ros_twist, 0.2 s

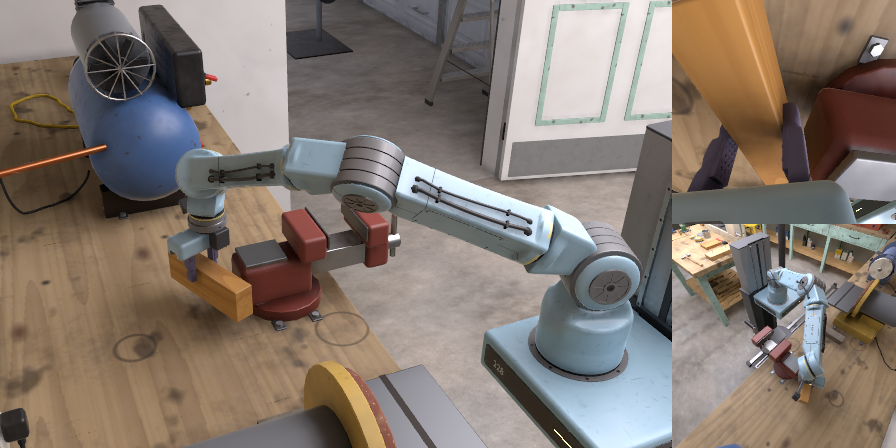R 598 -404 91, 2 -3 -100, -92 -39 0, 38. Base. Camera 855 759 888, -34 -78 -52, -92 40 1

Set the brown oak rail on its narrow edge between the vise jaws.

twist: {linear: {x: -0.029, y: 0.042, z: 0.214}, angular: {x: -0.01, y: 0.00, z: -0.19}}
gripper: {position: 0.000}
cmd_vel: {linear: {x: 0.000, y: 0.000}, angular: {z: 0.00}}
